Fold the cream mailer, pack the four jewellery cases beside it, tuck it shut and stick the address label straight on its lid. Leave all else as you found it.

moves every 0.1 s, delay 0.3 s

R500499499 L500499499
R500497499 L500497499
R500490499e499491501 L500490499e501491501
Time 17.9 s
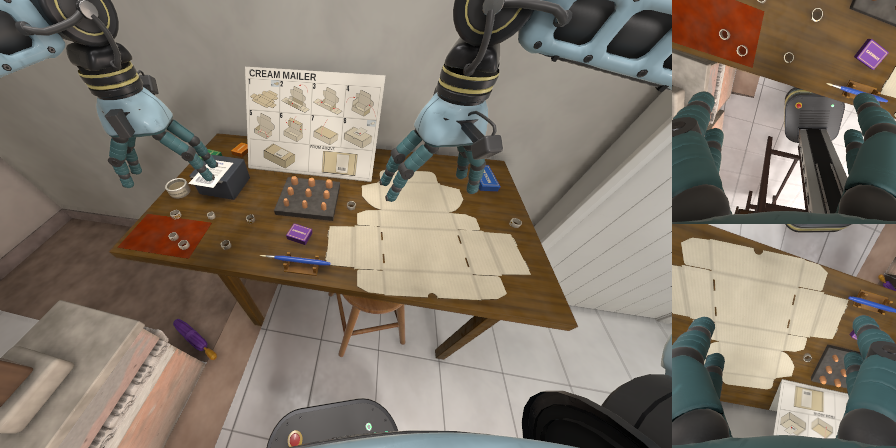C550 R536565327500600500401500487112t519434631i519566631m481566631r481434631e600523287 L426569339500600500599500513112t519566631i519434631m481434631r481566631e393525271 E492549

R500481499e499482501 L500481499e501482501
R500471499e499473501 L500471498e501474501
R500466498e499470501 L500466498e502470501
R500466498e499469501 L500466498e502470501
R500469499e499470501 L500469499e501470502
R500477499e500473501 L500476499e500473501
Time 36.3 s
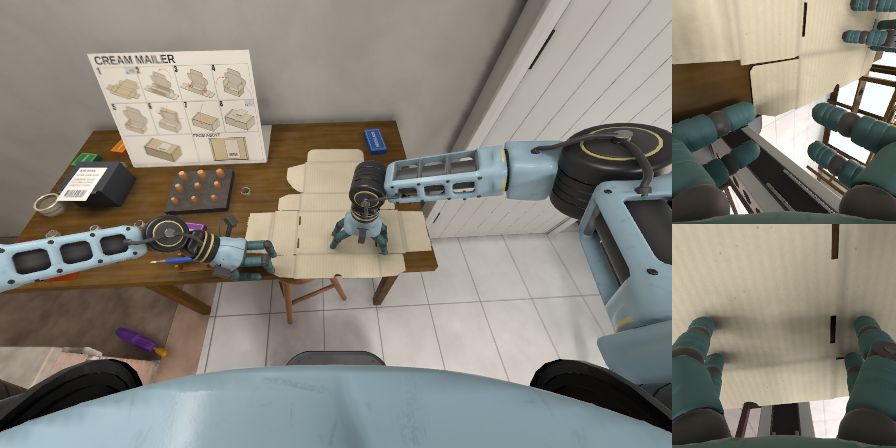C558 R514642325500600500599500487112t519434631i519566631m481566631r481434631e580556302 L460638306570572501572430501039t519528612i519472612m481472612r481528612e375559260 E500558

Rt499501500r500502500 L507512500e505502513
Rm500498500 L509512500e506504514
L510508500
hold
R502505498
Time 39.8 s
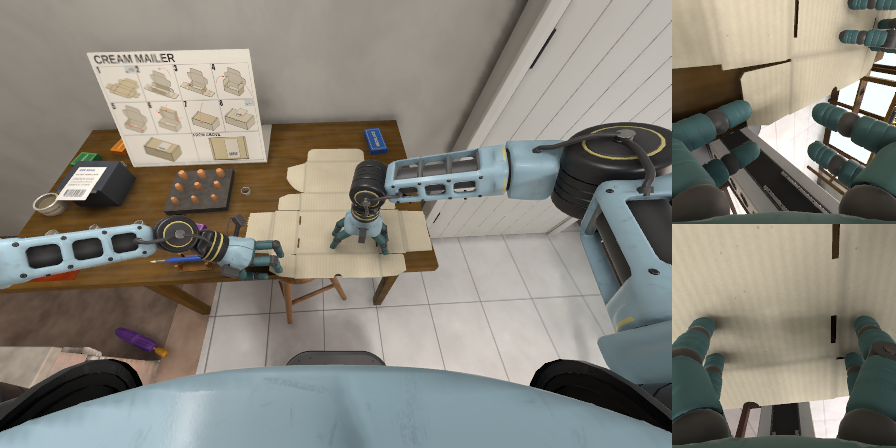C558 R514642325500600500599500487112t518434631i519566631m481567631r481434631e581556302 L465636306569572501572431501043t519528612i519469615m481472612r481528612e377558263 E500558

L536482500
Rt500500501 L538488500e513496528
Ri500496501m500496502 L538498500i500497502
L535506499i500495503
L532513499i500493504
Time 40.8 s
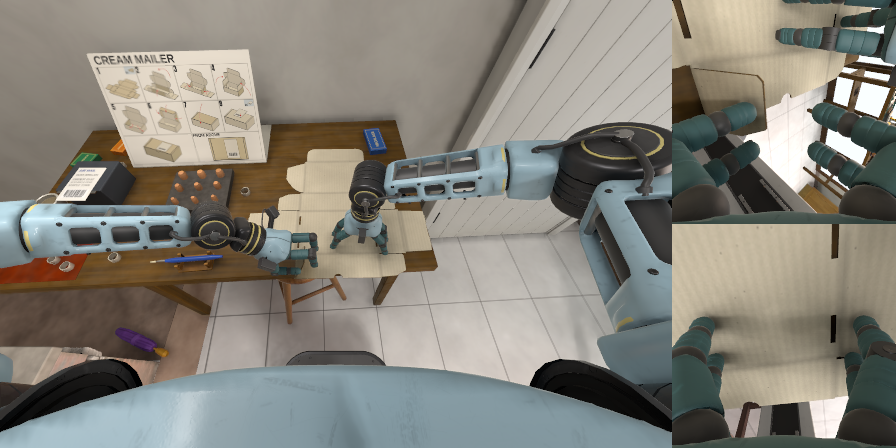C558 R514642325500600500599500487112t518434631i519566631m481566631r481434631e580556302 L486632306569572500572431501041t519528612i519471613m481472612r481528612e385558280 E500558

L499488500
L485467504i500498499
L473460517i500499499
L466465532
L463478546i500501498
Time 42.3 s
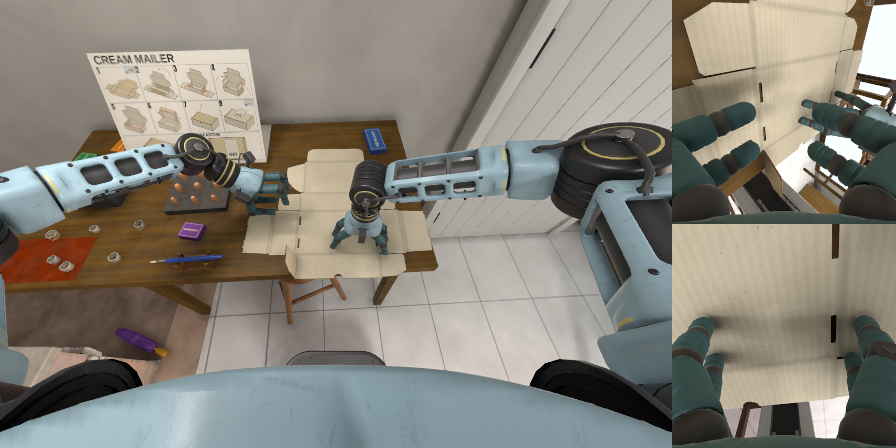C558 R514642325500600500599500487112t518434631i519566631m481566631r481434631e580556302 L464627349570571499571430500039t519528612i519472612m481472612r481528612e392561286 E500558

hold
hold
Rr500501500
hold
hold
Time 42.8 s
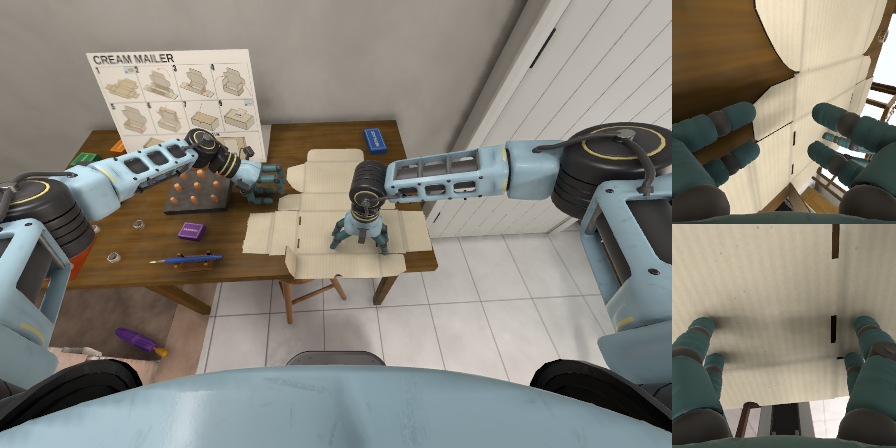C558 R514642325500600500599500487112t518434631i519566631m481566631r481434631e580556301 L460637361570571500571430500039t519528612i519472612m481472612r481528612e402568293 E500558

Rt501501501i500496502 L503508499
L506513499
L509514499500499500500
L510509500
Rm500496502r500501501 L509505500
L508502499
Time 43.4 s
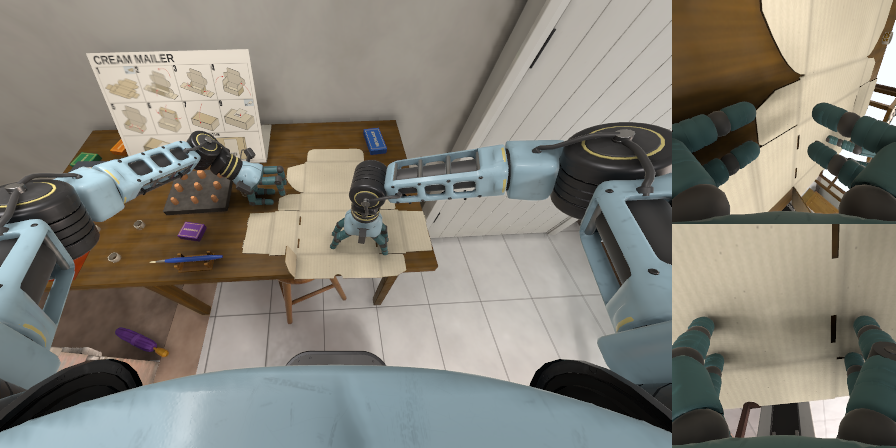C558 R514642325500600500599500487112t519434631i519566631m481566631r481434631e580556302 L461640361570572500572430500039t519528612i519472612m481472612r481528612e404570293 E500558

Rt500502500 L506501499
L505499499i500499501m500499501
L504496499
Rm500496502 L505492499
Rt500501500 L506486499
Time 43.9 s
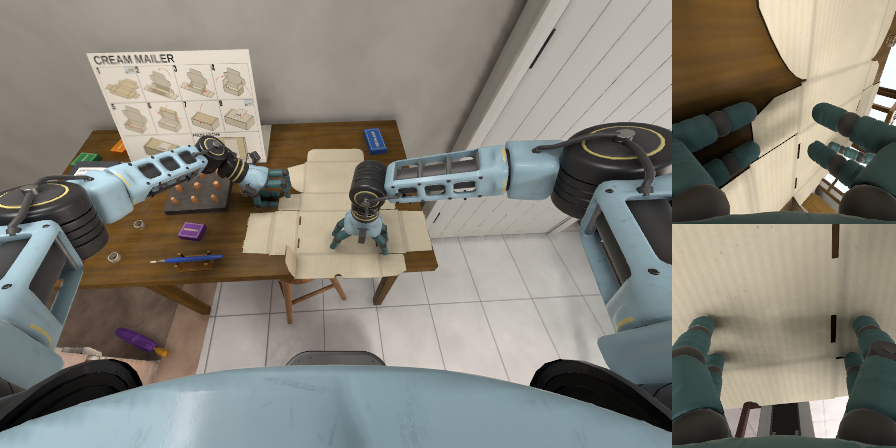C558 R514642325500600500599500487112t519434631i519566631m481566631r481434631e580556302 L463641361569572501572431501039t519528612i519473612m481472612r481528612e405570294 E500558

L508481499
L512476499
Rt499500501 L515475500
L520474500500500500500
L526476500
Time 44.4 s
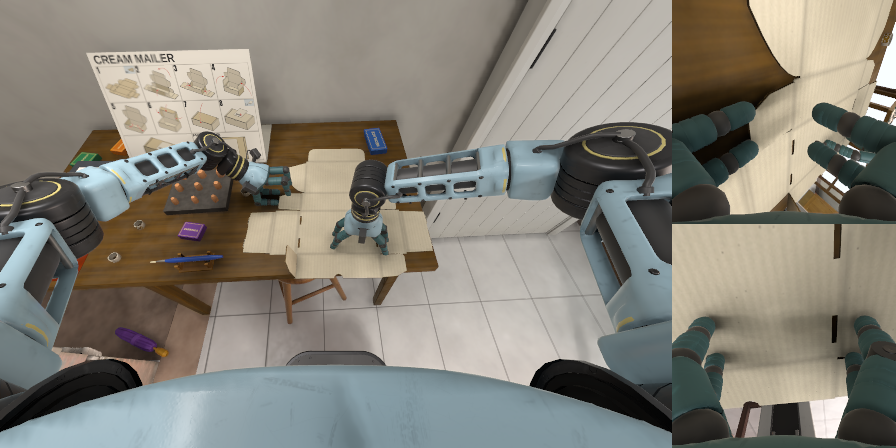C558 R514642325500600500599500487112t519435631i519567631m481567631r481434631e580556301 L465637361569572501572431501040t519528612i519472613m481471613r481528612e404568293 E500558

Rm500496501 L532480500
Rr500501500 L535487500
L535497500e517497510
Rm500496501 L533506500
Rt500501500 L530512500
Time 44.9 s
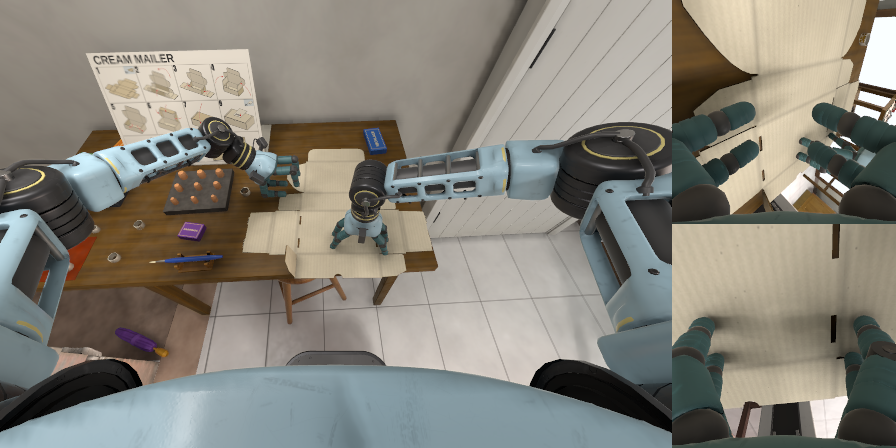C558 R514642325500600500599500486112t518434631i519566631m481566631r481434631e580556302 L473629361569572501572431501040t519528612i519472613m481471613r481528612e405564295 E500558

L527514500
L525515499
L521516499
L517514499
L511509499
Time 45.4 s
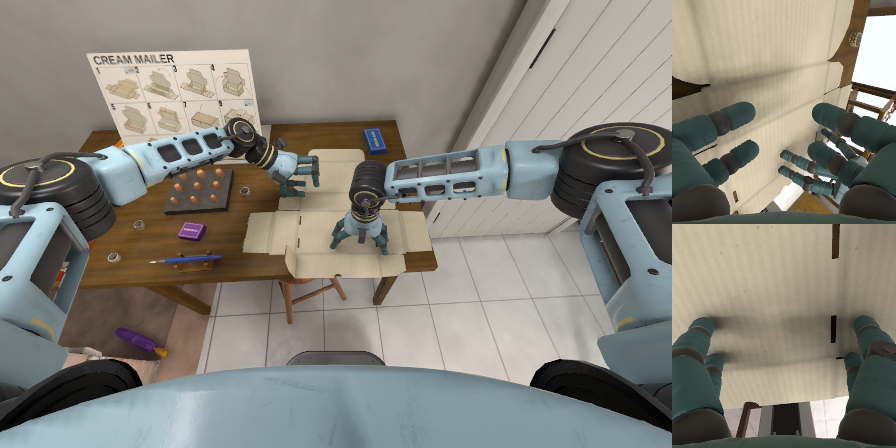C558 R514642325500600500599500486112t518434631i519566631m481566631r481434631e580556302 L485631361569572500572431501040t519528612i519472613m481471613r481528612e412565299 E500558

L500489500
L486469499
L469460495
L455464490
Rt501501501 L445477483500501500500
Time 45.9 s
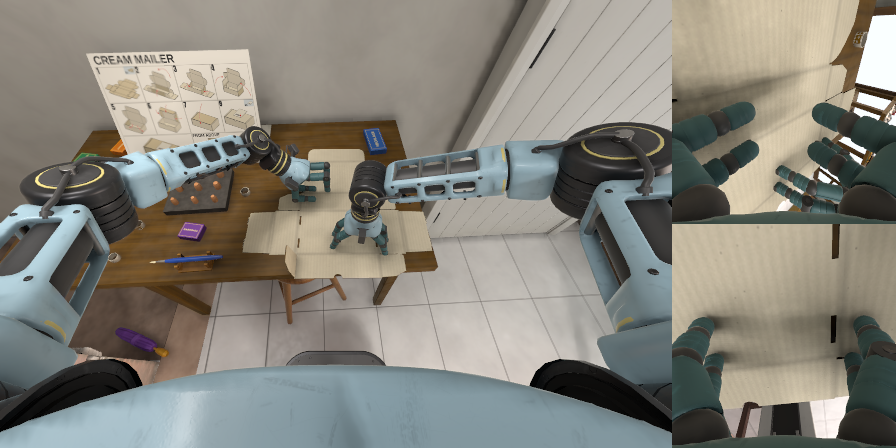C558 R514642325500600500599500486112t518434631i519566631m481566631r481434631e579556301 L490634361569572501572431501040t519528612i519472613m481471613r481528612e413566299 E500558

L440489477500502500500
L441500470500504500500e459495470
Rt500502501r500502501 L443507463499506500500e462498468
L446511459499508500500e466498468
L447514456499509500500
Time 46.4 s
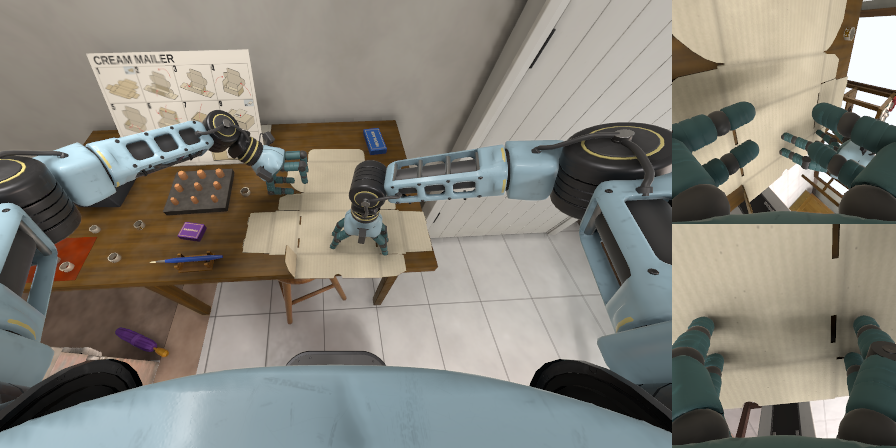C558 R514642325500600500599500486112t519434631i519566631m481566631r481434631e580556302 L470623355569572501572431500040t519528612i519472613m481471613r481528612e397560291 E500558

Rm500496502 L448515455499510500500
L450517455499510500500
Rt500501500 L458527461499509500500
Ri500495502r500501501 L468536470499507500500
L480532480
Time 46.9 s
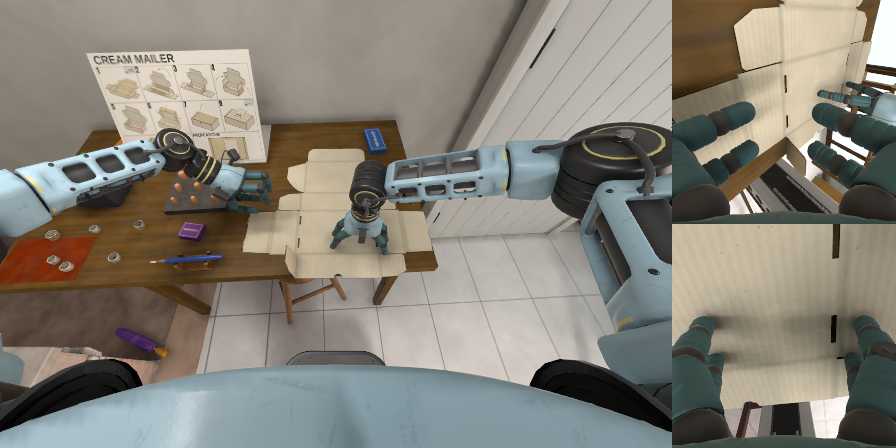C558 R514642325500600500599500486112t519434632i519566631m481566631r481434631e580556302 L449628339569572493572431492040t519528612i519472613m481471613r481528612e384559278 E500558

hold
L496509495500501500500
hold
Rt499501500
hold
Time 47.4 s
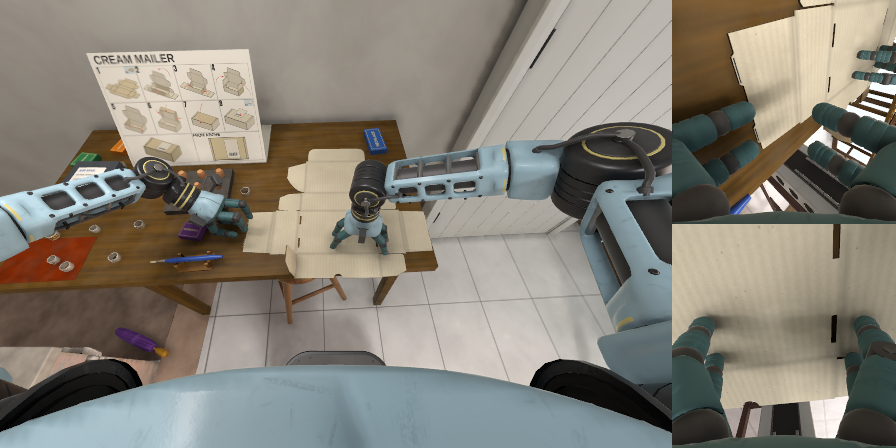C558 R514642325500600500599500486112t519434631i519566631m481566631r481434631e580556302 L441638332569572489571430489040t519528612i519472613m481471613r481528612e382562273 E500558

hold
Le501505500
Le500512495
Le500519492
Rt500501501r500501500 Le501523491
Le502525489
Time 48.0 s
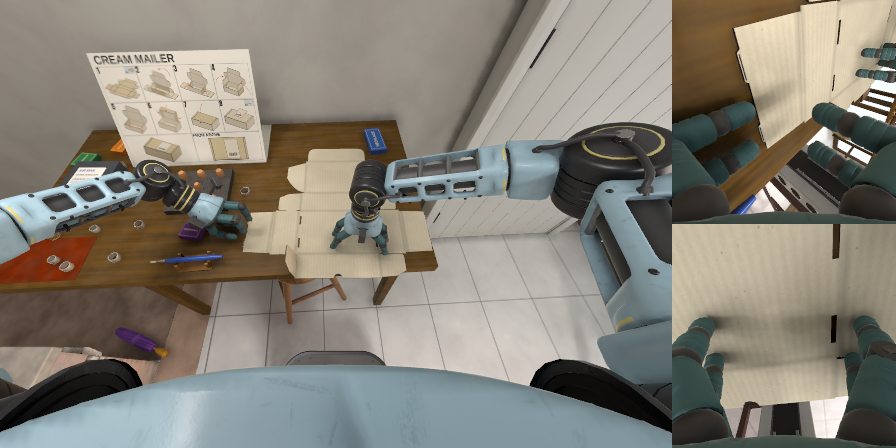C558 R514642325500600500599500486112t518434631i519566631m481566631r481434631e580556302 L441638332569572489571430488040t519528612i519472613m481471613r481528612e382564273 E500558

Le503526489
Le505528489
L500501500e506527490
R501506499i500495501 L501506501e509526495
R501507499r500502500 L503512502500500500500
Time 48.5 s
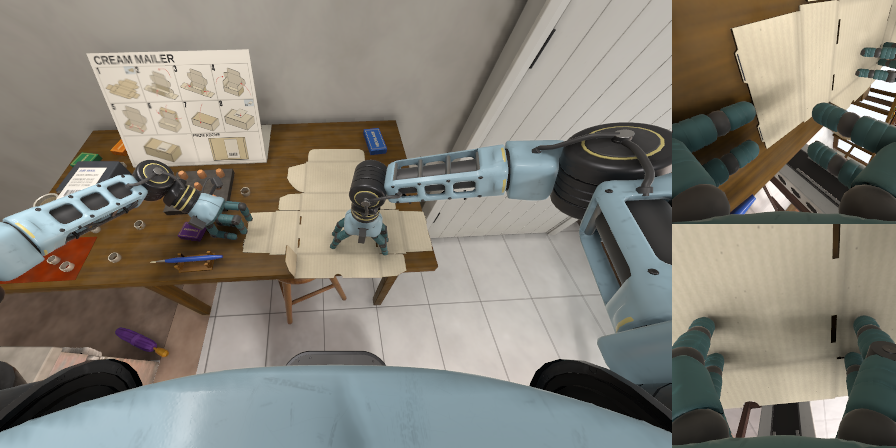C558 R514642325500600500599500486112t518434631i519566631m481566631r481434631e580556302 L441638332569572488571430488040t519528612i519472613m481471613r481528612e382573269 E500558

L504512502
Ri500495502m500495501 L505508501
L507503500
Rt501501500 L508501500
Rr500501501 L509501500
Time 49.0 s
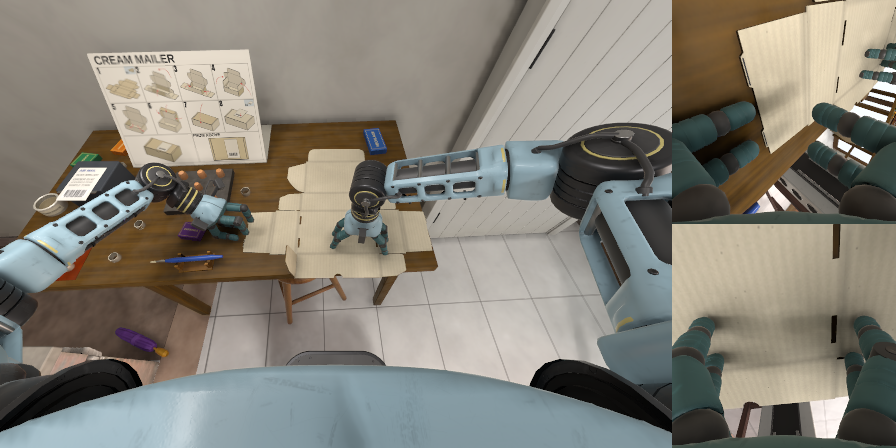C558 R514642325500600500599500486112t518434631i519566630m481566631r481434630e580556302 L442641332569572488571430488040t519528612i519472613m481472613r481528612e385580268 E500558

Rm500495502 L508501500
L506500500
L505499500
L505496500500501500500
Rt500501501i500494503m500494503 L504494499501501499500
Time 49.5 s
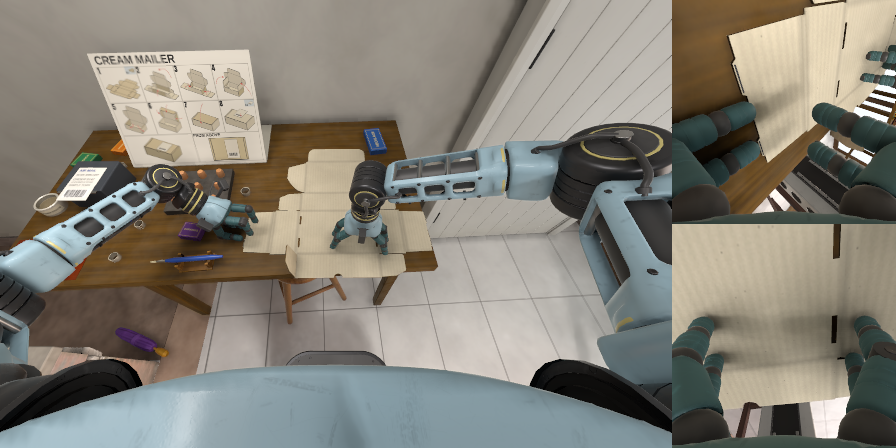C558 R514642325500600500599500487112t519434631i519567631m481566630r481434631e580556302 L444641332568572489571431488039t519528612i519472612m481472612r481528612e386580268 E500558

Rr500501501 L504493498508501498500
Ri500493503 L504493497515501497500
L505494497521500496500
L505494497524499496500i500502499
L506495498525495496500i500502498
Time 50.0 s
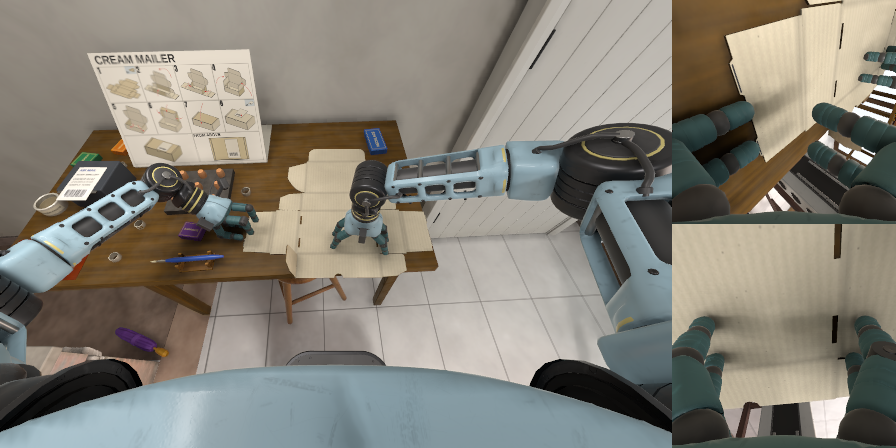C558 R514642325500600500599500486112t519434631i519567631m481567631r481434631e580556302 L444640332569572491571431486041t519528612i519471613m481472613r481528612e384579266 E500558

L507495499524491497500
Rt499500500i500493502m500494502 L508496500520486498500
L508496502515481499500
Ri500493502 L509497503510477500500
Rm500494502 L508497504507475500500
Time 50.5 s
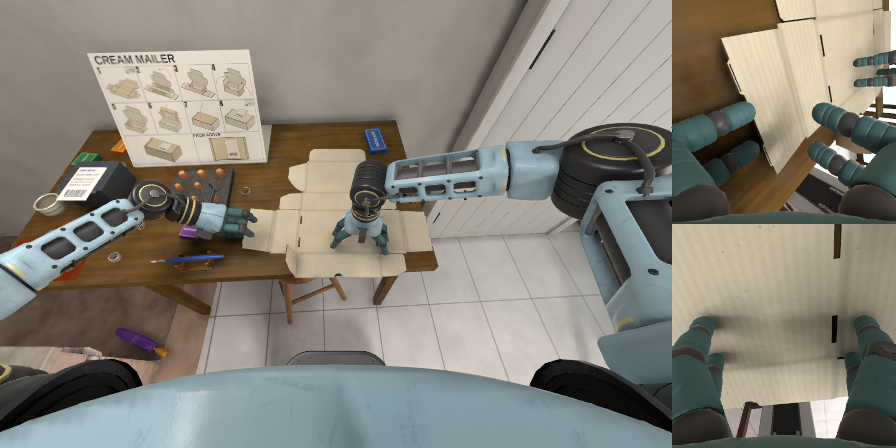C558 R514642325500600500599500486112t519434631i519566631m481566631r481434631e580556302 L445638333571568521570436469039t519528612i519472612m481472613r481528612e378575255 E500558

Rt500501500 L508497505504474500500
L508496505502475499500i500500501
L506492506497477497500i500499501
L503490506492480495500
L501488506486484492500m500501499
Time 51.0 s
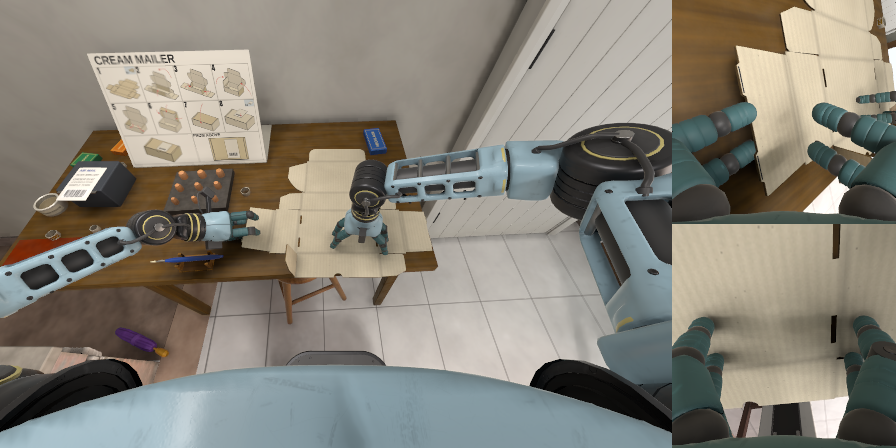C558 R514642325500600500599500486112t518434631i519566631m481566631r481434631e580556302 L446638335558566548579439488039t519528612i519473612m481471613r481528612e375570251 E500558

L501487506481488491500
Rr500502500 L504484505479494490500
L508480504477500489500m500501499
L515475503478507490500
L522470502481514490500
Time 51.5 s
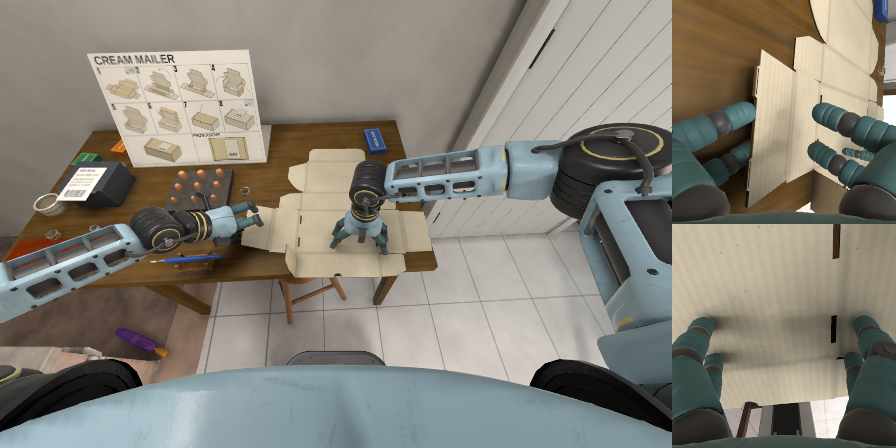C558 R514642325500600500599500486112t519434631i519566631m481566631r481433631e580556302 L447634337553569549574434513040t519528612i519472612m481471613r481528612e375570253 E500558

Rr500502501 L530466500489519487500
L536463498496522484500
Rt500502501 L542464497501522480500
Rr500503502 L546467496504521478500
L550473497504518477500
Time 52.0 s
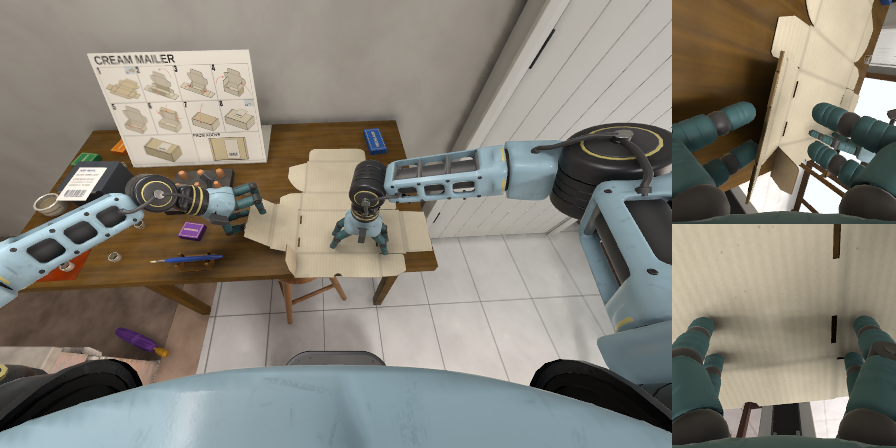C558 R514642325500600500599500486112t519434631i519566631m481566631r481434630e580556302 L454624337567570524567428521040t519528612i519472612m481472612r481528612e379574260 E500558

Ri500494503 L552480498503515476500
L552489498502512476500
L550496499502509476500
L546504499501505478500
L541510499501503479500
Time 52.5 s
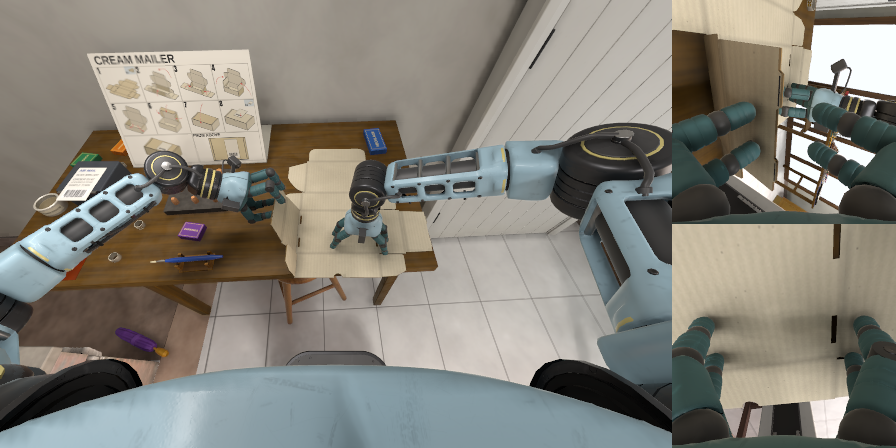C558 R514642325500600500599500486112t519434631i519566631m481566631r481434631e580556302 L472613336588547506547412504040t519528612i519472612m481472612r481528612e387584267 E500558

Ri500493502 L535514500500501482500
Rr500503501 L528515500500500485500
L519512500
L509506500
L496498500500499502500
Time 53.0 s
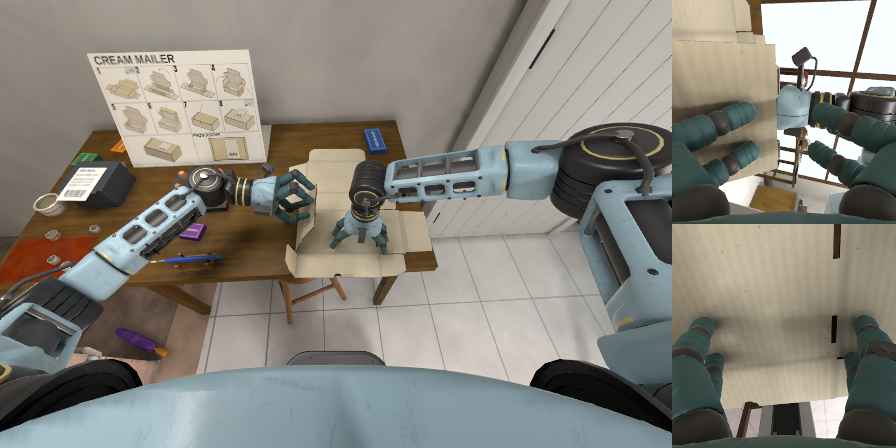C558 R514642325500600500599500486112t519434631i519566631m481566631r481434631e580556302 L489614335598520500520402500039t519528612i519472612m481472612r481528612e399596269 E500558

Rr500503501 L485488499500500507500
L476475499500500509500
L472464499500500510500
L476461500500500513500
L482464503500500517500
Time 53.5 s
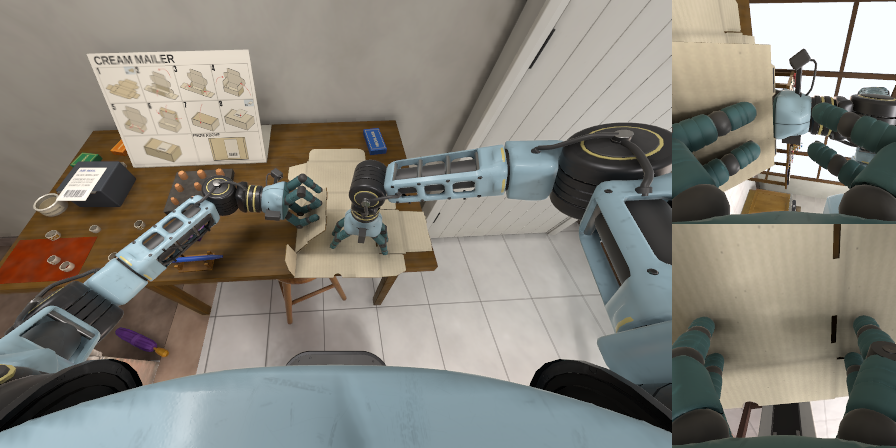C558 R514642325500600500599500486112t519434631i519566631m481566631r481434631e580556302 L488613335598519501519402500039t519528612i519472612m481472612r481528612e397595268 E500558

L486475521500500518500
L487486541500500516500
L485494558500500514500
L484500564500500513500
Rr500503501 L479510559501500516500
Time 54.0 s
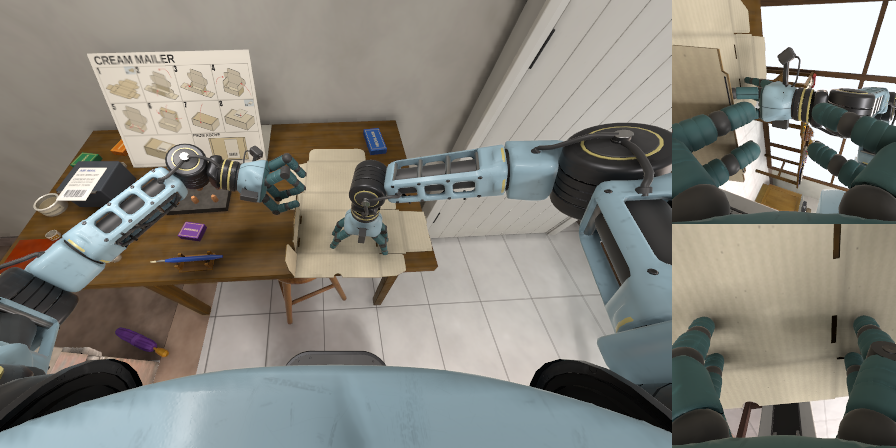C558 R514642325500600500599500486112t519434631i519566631m481566631r481434631e580556302 L480602340592538501538408500039t519528612i519472612m481472612r481528612e392585274 E500558

Rt499501500 L474522549502499520500
L468536536504499524500
L465547524504499524500
L467556511504499520500
L471562501503499514500
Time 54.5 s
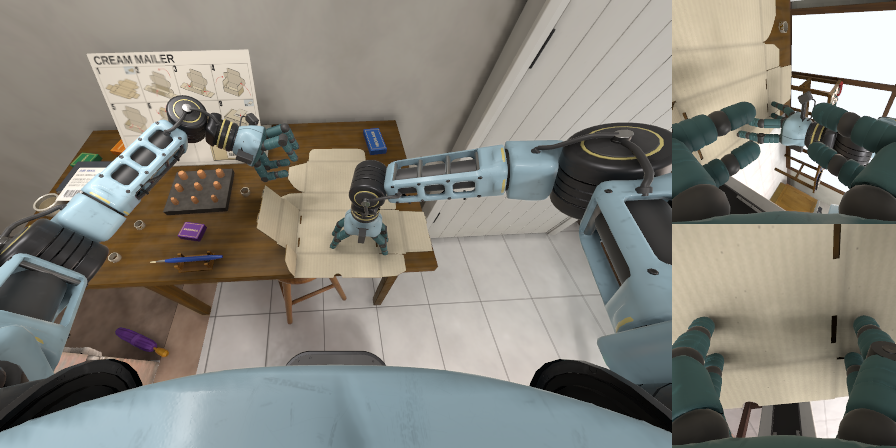C558 R514642325500600500599500486112t518434631i519566631m481566631r481434631e580556302 L473606359584555501555416499039t519528612i519472612m481472612r481528612e402579288 E500558

Rt500502501 L479566495
L486565493
L492549494500500502500
hold
L499512498
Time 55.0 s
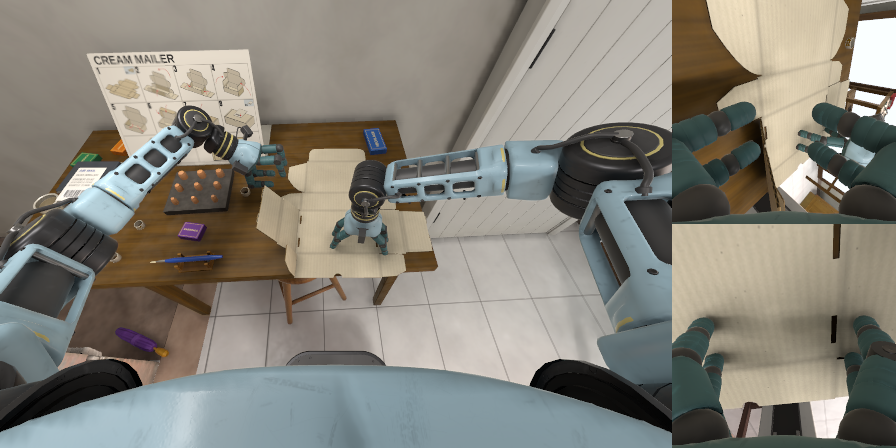C558 R514642325500600500599500486112t518434631i519566631m481566631r481434631e580556302 L462628363571571504571429497039t519528612i519472612m481472612r481528612e403581287 E500558

hold
hold
hold
Rt500502501
hold
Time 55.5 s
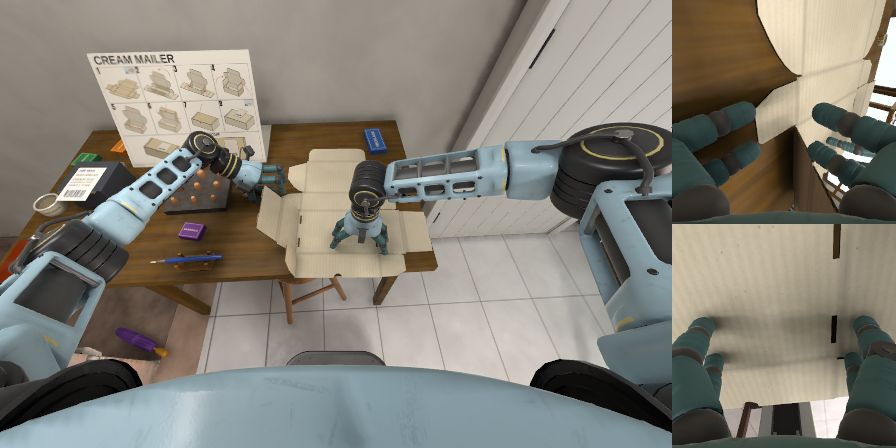C558 R514642325500600500599500486112t518434631i519566631m481566631r481434631e580556302 L460638362570572504572430497039t519528612i519472612m481472612r481528612e405584287 E500558

L502503500
Rr500504502 L504510501
L506514502500501500500
L506512502
L506507501
L506503500
L508501500m500499501
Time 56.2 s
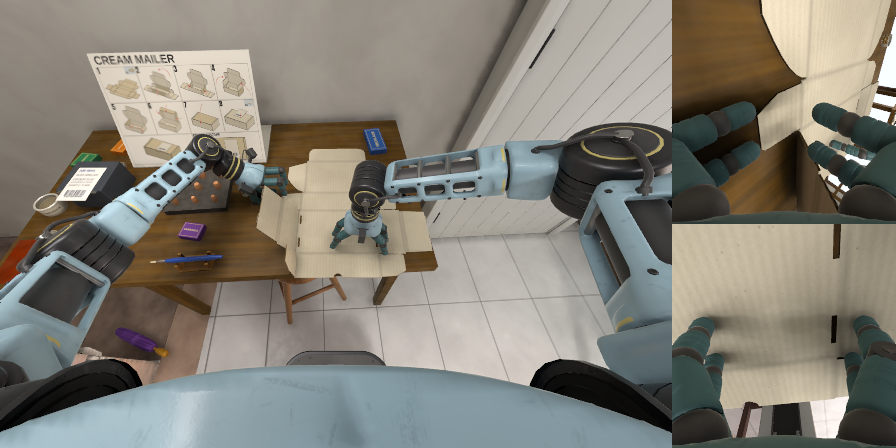C558 R514642325500600500599500486112t519434631i519566631m481566631r481434631e580556302 L462641363570572503572430496039t519528612i519472612m481472612r481528612e407585288 E500558

L509500499
L508500500
hold
Rr500504501 L505500500m500499501
L504499499
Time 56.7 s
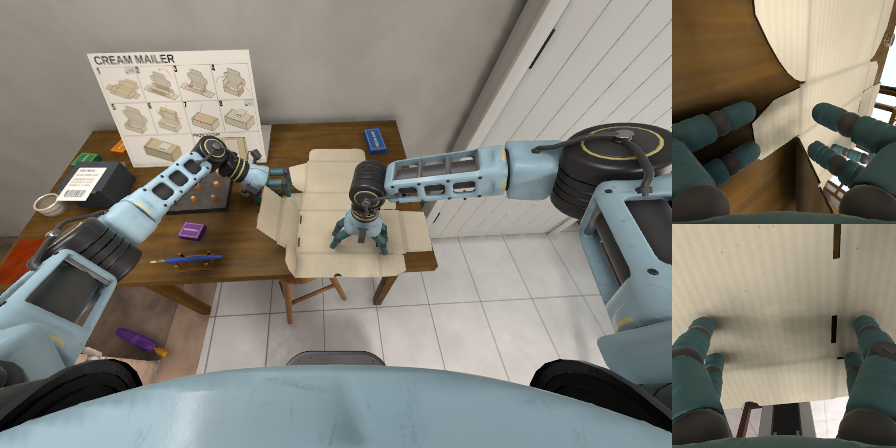C558 R514642325500600500599500486112t519434631i519566631m481566631r481434631e580556302 L464641363569572503572431496039t519528612i519472612m481472612r481528612e408585288 E500558

Rt500501501 L504497499m500499501
Rm500494502 L504494499
L505490499499500500500
L506486500
Rr500503501 L507486500
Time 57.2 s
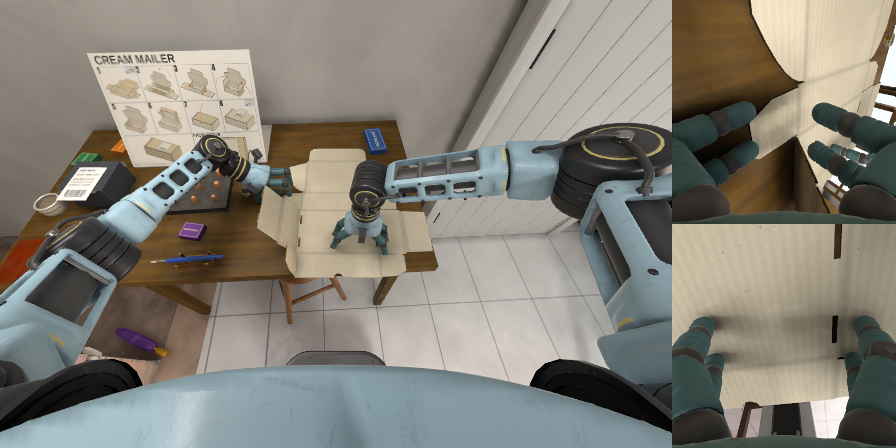C558 R514642325500600500599500486112t519434631i519566631m481566631r481434631e580556302 L464641363569572503572431496039t519528612i519472612m481470613r481528612e408585288 E500558

L506490500499499499500m500502499
hold
Rt500501500i500492502 L505498499m500502498
Lm500502498
hold
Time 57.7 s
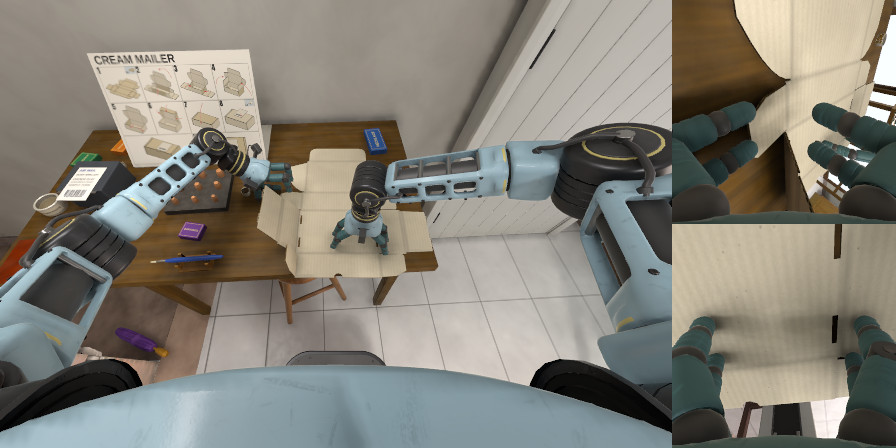C558 R514642325500600501599500486112t519434632i519566631m481566631r481434631e580556302 L465636363569572502572431497039t519528612i519472612m481471613r481528612e407583289 E500558

Rm500493503
Ri500493503r500502502
Ri500493503
Lm500499501
L505498499
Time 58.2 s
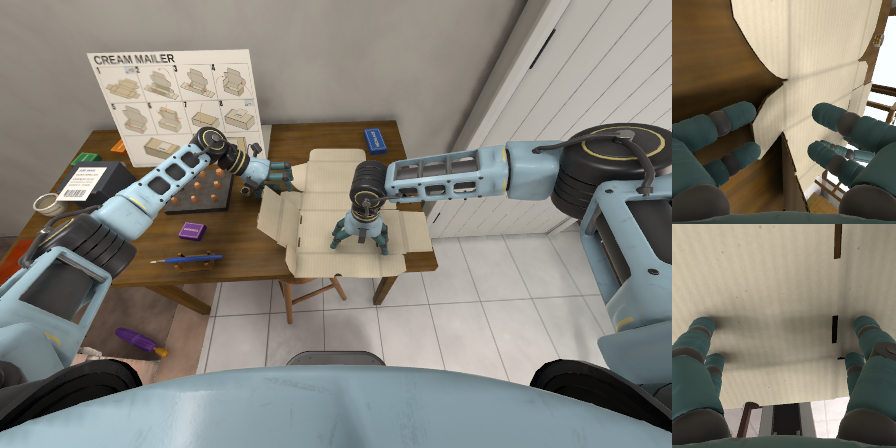C558 R514642325500600500599500486112t519434631i519566631m481566631r481434631e580556302 L465636363569572502572431497039t519528612i519472612m481473611r481528612e407583289 E500558

L507494500499500500500
L511488500498500500500
Rr500503500 L515484500m500499501
L520482500498500499500m500498502
L524483500498500499500
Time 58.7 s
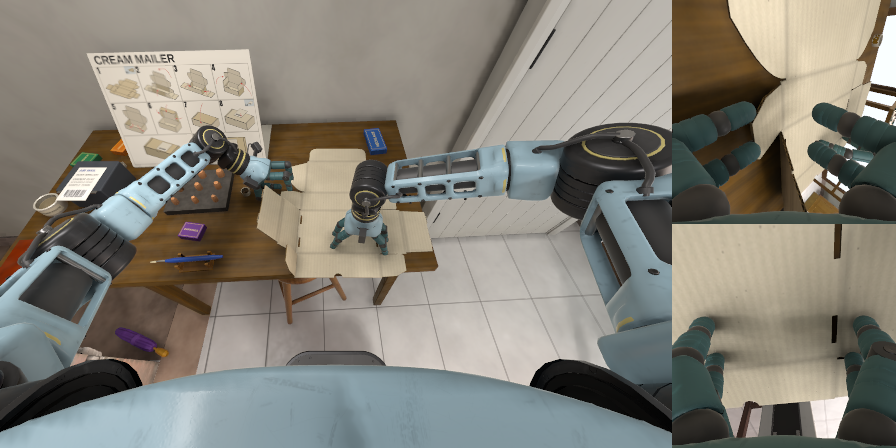C558 R514642325500600500599500486112t519434631i519566631m481566631r481434632e580556302 L466634363569572502572431497039t519528612i519472612m481473611r481528612e408582289 E500558

L530485500498500499500
Rt499500500 L535489499
Rm500493502 L537497499m500497503
Ri500494503 L536505499m500495504
L533512499m500493504
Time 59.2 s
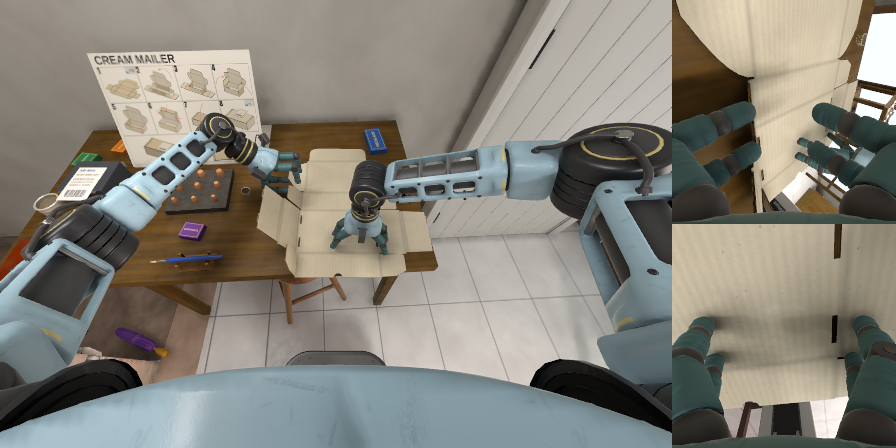C558 R514642325500600500599500486112t519434631i519566631m481566631r481434631e580556302 L474628363569572500572431499039t519528612i519472612m481475611r481528612e410581292 E500558

Rt500501500 L529517499m500491505
Rr500503502 L526519500m500489505
L523516500m500494502
Ri500494502 L520515500
Rt500501501m500494502 L515514499m500498500
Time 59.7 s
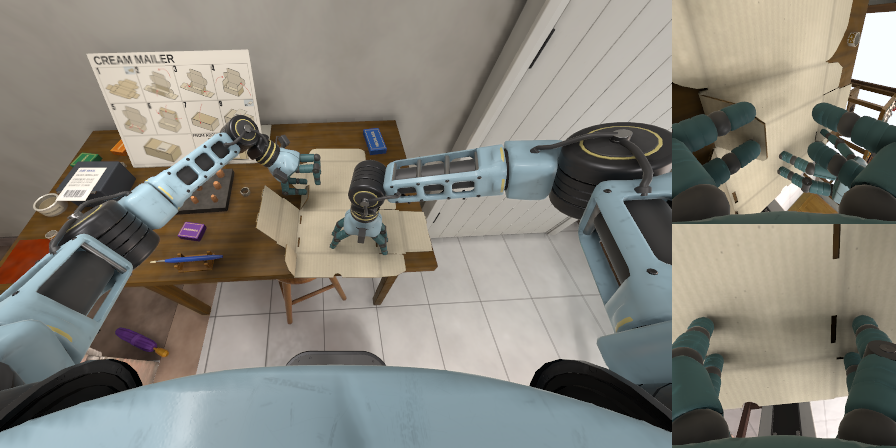C558 R514642325501600500599500486112t518434631i519566632m481566631r481434631e579556302 L486631363569572499572431499039t519528612i519472612m481470614r481528612e417582294 E500558

Ri500495501 L505500499m500499499
Rt500502501r500504501 L495480499
L489462499500499504500m500500498
Rm500495502 L489454498500500510500
L493458497500500515500m500500498
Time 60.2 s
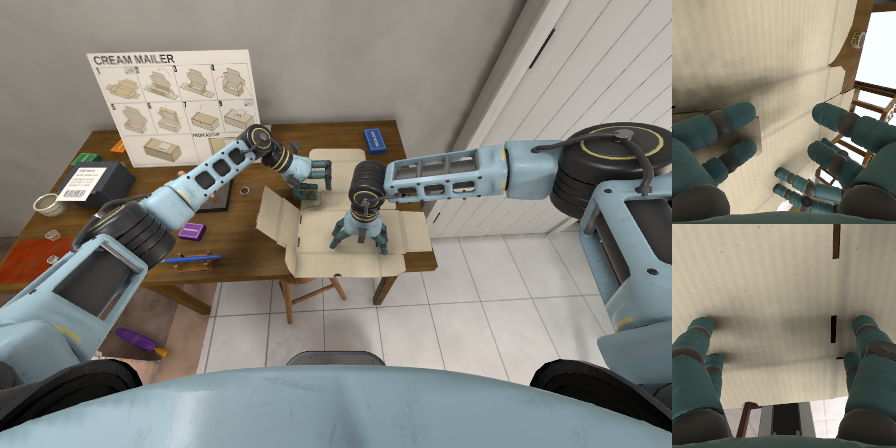C558 R514642325500600500599500486112t519433631i519565631m481565631r481433631e579556302 L491633363569572500572431499039t519528612i519472612m481469614r481528612e419583295 E500558

Rr500504502 L498469497500500517500m500501499
L502479497500500516500
Ri500495502 L504485497500500516500
L504489498500500513500
hold
